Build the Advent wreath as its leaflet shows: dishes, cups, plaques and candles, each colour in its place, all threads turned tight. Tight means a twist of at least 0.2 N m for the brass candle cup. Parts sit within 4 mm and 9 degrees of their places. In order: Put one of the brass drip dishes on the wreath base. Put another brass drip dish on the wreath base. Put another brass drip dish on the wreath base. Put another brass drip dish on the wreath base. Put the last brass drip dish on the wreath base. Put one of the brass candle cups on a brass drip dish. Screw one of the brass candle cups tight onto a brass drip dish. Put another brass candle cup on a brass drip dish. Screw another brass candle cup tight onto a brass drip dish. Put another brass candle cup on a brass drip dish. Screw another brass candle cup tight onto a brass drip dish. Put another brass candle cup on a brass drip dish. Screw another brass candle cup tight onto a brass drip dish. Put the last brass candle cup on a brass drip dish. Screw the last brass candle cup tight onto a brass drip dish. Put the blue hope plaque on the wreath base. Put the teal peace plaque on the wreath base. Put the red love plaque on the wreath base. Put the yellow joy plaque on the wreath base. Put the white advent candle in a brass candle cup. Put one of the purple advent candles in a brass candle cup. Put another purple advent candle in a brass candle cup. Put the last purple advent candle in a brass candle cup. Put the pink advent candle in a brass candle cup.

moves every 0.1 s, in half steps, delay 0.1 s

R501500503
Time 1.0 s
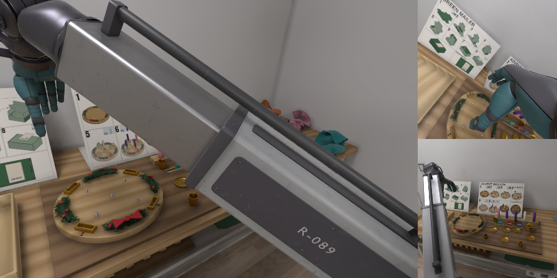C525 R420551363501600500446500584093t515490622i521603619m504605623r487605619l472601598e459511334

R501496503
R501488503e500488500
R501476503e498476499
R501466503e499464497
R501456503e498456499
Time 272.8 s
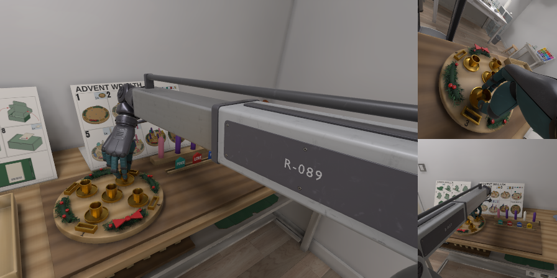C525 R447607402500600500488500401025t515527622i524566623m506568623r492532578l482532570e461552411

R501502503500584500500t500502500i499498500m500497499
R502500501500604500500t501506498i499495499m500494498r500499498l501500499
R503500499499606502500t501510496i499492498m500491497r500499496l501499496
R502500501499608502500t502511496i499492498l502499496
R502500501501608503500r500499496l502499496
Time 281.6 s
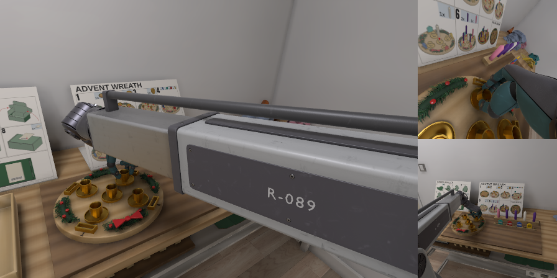C525 R446608402499600500564501577022t515529622i524566623m506566623r493528565l483531557e453552362

R499500502498608499500
R499500502498606499500
R501500503497606498500
R500500504497580498500
R501500503498538499500
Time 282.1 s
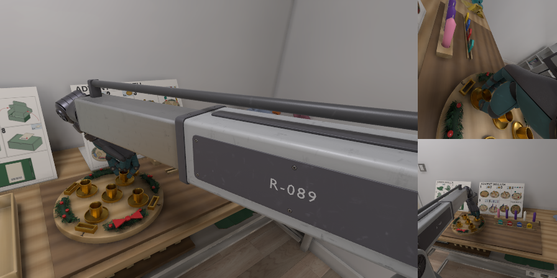C525 R446608402500600500600500490022t514529622i524565623m506566623r493528565l483531557e437552383

hold
R499500502
Rr499500498
Rt501505498i500496499m500497499r500500499
R499500502499496502500t500499500i500501500m500499500r501500500
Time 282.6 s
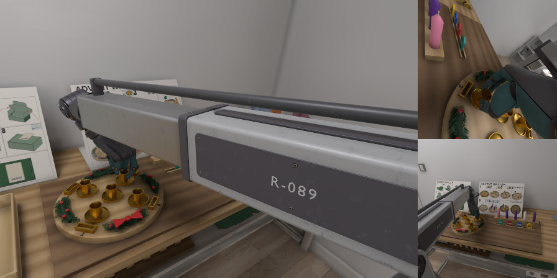C525 R446608402500600500598500481022t514529622i524565623m506566623r492528565l483531557e436553388

R499500502499494502500m500501500r501500500
R501500503500492500500t500499500
R501500503500466500500t500499500i500501500m500501500r499500500
R499500502500428500500t500498500i500501500m500501500
R500500500502404501500t500495500i500506500m500505499r499500501l500500501
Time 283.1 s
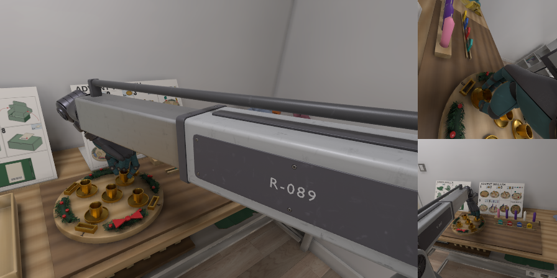C525 R446608402500600499600500502026t514527622i524568623m505569624r493528565l483531557e437552385

R501500498502396501500t501496500i500505500r499500503l500499505
R503498499502394501500m501503499r499502507l499500509
R503498499502396501500r499502507l500500506
R503498499502396501500m501499500r500501505l500501504
R503498499502394501500r500501504l500501502
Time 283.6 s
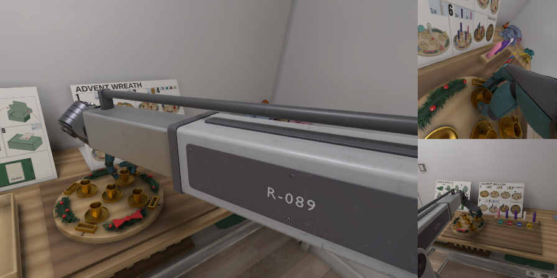C525 R446608402500600499556501583035t515523622i524573623m506573623r492530573l482531564e450552364

R504500500502394501500l500501502
R504500500502394501500r499501503l500501506
R503500502502398504500i500499500l500501505
R505498503501402503500r500501502
R505498503501404503500
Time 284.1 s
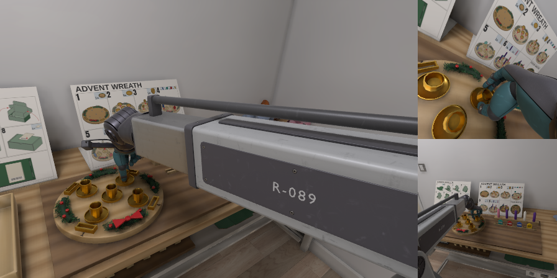C525 R446608401501600499462501593034t515523622i524573623m507572623r491531578l482532570e475552360

R502498504501406503500
R503498507501404503500
R501498505499400502500
R501498505498396503500
R501498505496394502500
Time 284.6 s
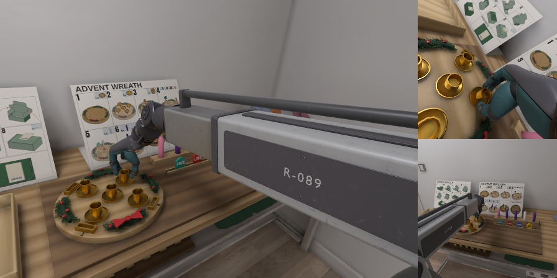C525 R447608402502600501404501527034t515523622i524572623m507572623r492532579l482532570e488551376

R501500505497396501500
R500500504497394501500
R501498503497406501500
R501498503497448501500
R499498502497482501500
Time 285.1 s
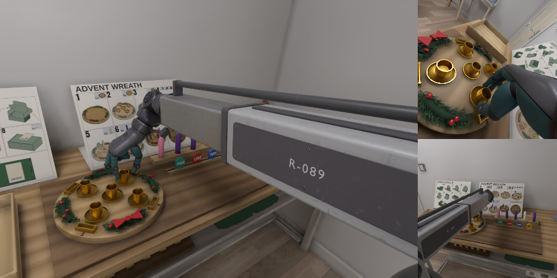C525 R447608402500600501419500442034t515523622i524572623m507572623r492532579l482532570e482552400

hold
R502498501
hold
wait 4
R500500500t500501500i500496500m500498500
R499500497t500505500i500493500m500495500
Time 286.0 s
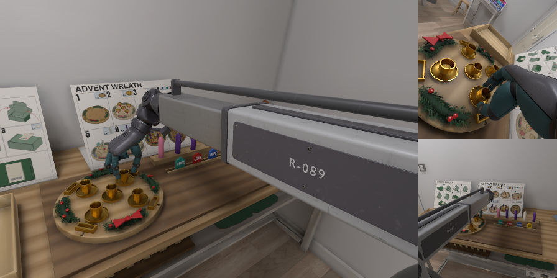C525 R447608402500600500421500439034t515523622i524572623m507572623r492532579l482532570e480552402

Rt500508500i500493500m500491500
Rt500509500i500493499m500495500
Rt500500501i499498499m500501500
Rt501513496i498490498m499493497r500499497l500500499
Rt503527488i497482496m499484494r500499496l501499497
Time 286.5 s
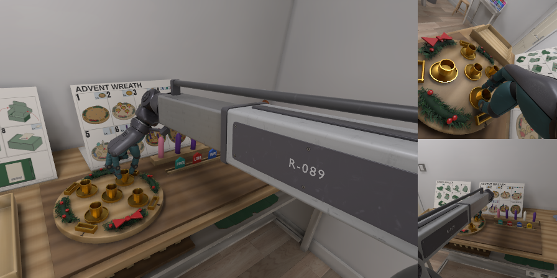C525 R446608402500600500421500439024t515528622i524567623m507568623r492532579l482532570e480552402

Rt504529486i497480495m499483493r500499496l502499496
Rt503526488i498482495m499486494r500499496l502499496
Rt503527488i497482495m499486494r500499496l502500496
R502500501500504500500t503529486i497481494m500485493r500499496l501499496
R502500501500522500500m500485494r500499496l501499496
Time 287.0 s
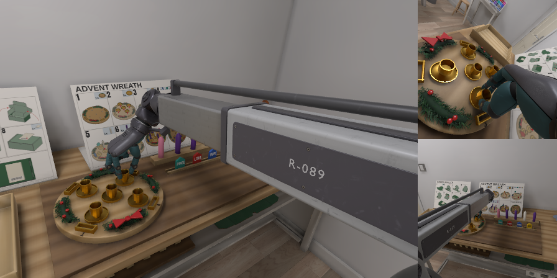C525 R446608402500600500421500439021t515530621i524565623m505566622r492530574l483531565e480552402

R502502501500544500500t503528487m500486494r500499496l500499496
R502504501500554500500r500499496
R502504501500554500500t505530485i497481494m500485493r500499496l500500498
R501504503500556500500t506533484i497479494m500483493r500499496l501501498
R501504503500556500500r500500496
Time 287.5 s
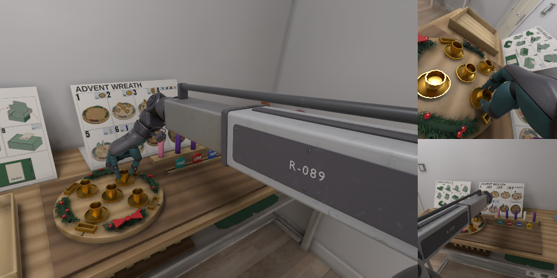C525 R446608401500600499404500472020t513530621i524564623m505566622r492529568l483530559e486552393

R502504501501556498500t507533483r500500496l500501499
R502506501501556498500t507532484i496480494
R502506501500556500500t508530486i496482494m500484493r500500497
R500504500500554500500t508527488i495483495m500485494
R500504500501556498500t509526488i495484495m500486494
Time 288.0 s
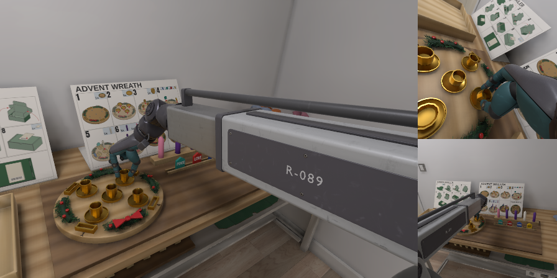C525 R446608401500600499403500524019t511530621i526563623m506566622r492528565l483531557e489552380

R502506501501556498500t509526489i496485496
R502506501500556500500t510526489
R502504501500556500500
R500504500501556498500
R500506500499554497500
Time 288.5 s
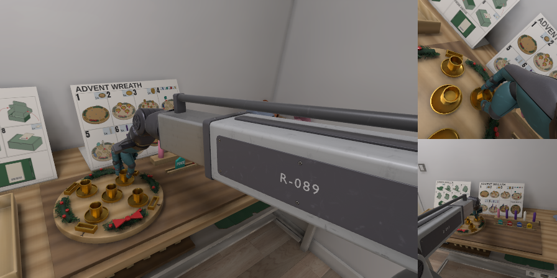C525 R446608401499600499427500569020t510530621i525563623m507567622r492528564l483531557e485552367

R501506503498542499500t513525489
R501504503501528498500t515524490
R503504502501522498500t516524490i496487496
R503506502499520497500m498486494
R501500503500496500500
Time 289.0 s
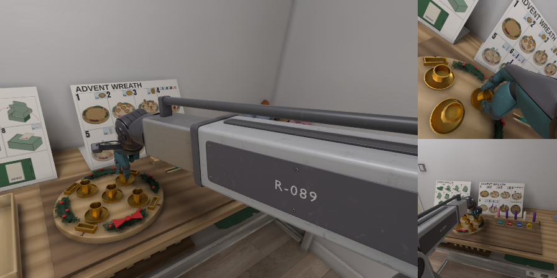C525 R446608401499600500454499589019t509530620i525562623m507567623r492528564l483531557e479552361

Rt516524490
hold
hold
hold
R501500503499494497500t512519493i498490497m500490496
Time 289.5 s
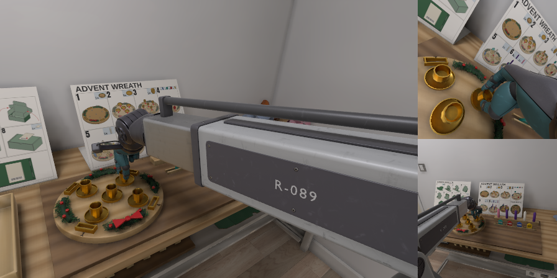C525 R446608401499600500452499588020t511529621i524563623m506567622r492528564l483531557e480552361

R501500503499486497500t504507498i499497499m500497499r500500499
R501500503499486497500t499500500i500501500m500501500r500500501l500500501
R501500503500490500500t499500500r499500500l500500499
R503494502t500499500i500501500m500501500r500500499l500500499
R503486502500502500500m500501500r500500499l501500500
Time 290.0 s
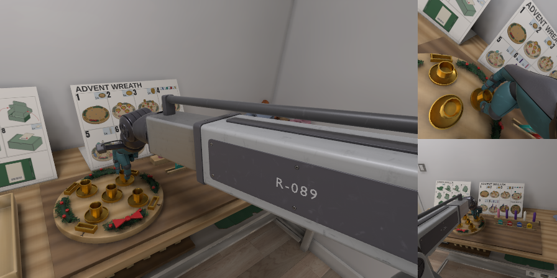C525 R446608401500600500443500582024t511527621i524565623m506568622r492528565l483531556e481552363

R501478503500508500500t501498500i500502500m500503500l500500501
R501474503500512500500t502494500i499507500m500506500r500500503l500500502
R513474510500514500500t503495500m500505500l500500508
R525472520500512500500m500502500r499502509l500499508
R548480536t502500500r499501506l500501507
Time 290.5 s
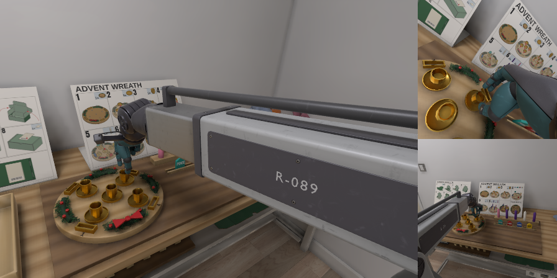C525 R447602403500600500451500587036t513522621i524572623m506574622r492528568l483531561e481547362

R569490551498498499500m500498501r499501504l500501504
R584494562r500501503
R593496570500496500500t501500501m500499500r500501503l500501502
R596496572500494500500r500501503l500501502
R596496572500494500500r500501503l500501505
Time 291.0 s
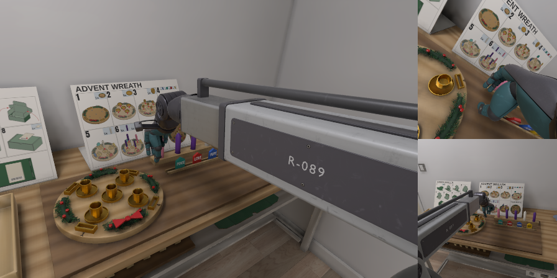C525 R468599418500600500449500586035t515522622i523573623m506572623r492530575l482532566e497544374

R596494572500494500500
R598494573501494498500l500501502
R598496573501496498500l500500501
R595496571501496498500
R595496571500494500500
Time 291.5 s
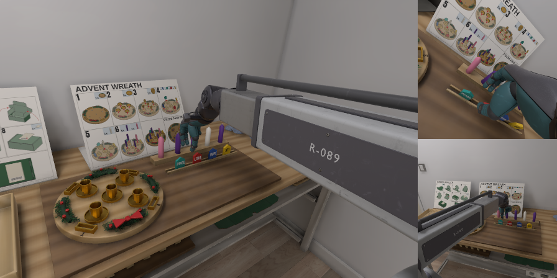C525 R494597437500600499445501583035t515522622i523573623m506572623r492531578l482532570e519543392

R591498569
R579506559501496498500
R563516547501496498500
R536528529
R515532514
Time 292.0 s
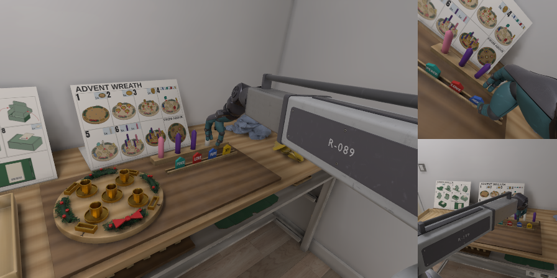C525 R515599452500600500441500581035t515522622i523573623m506572623r492531578l482532570e539544408

R506520506
R502506501
hold
hold
hold
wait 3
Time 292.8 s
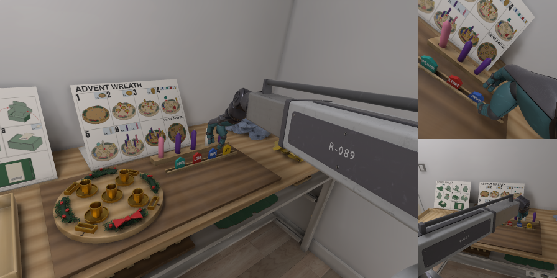C525 R517603453500600500441500581035t515522622i523573623m506572623r492531578l482532570e540548409

hold
R495504504
R491506506500498500500
R494504506
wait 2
R500520500t500502500i500498500m500499500
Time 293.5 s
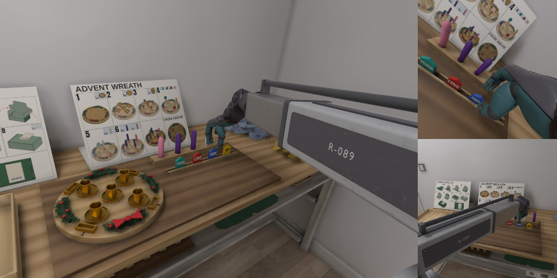C525 R515604454501600500441500580035t515522622i523573623m506572623r492531578l482532570e540548410

R500536500501500503500t500506500i500495500m500496500
R499536502
R501528503500500500500t500505500i500495500m500496500
R499516502t500505500i500495500m500496500
Ri500495500m500496500
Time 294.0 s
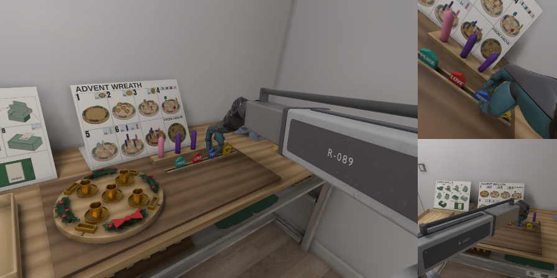C525 R515611454499600500440500580025t515528622i523568623m506568623r492531578l482532570e540555410

Rt500501500i500499500m501500500
Rt500508497i500496499m500497499r500500498l501500499
Rt500502500i500498500m500499501r499500500l500500501
Rt500504500i500495499m500496500
R502498501m500496500
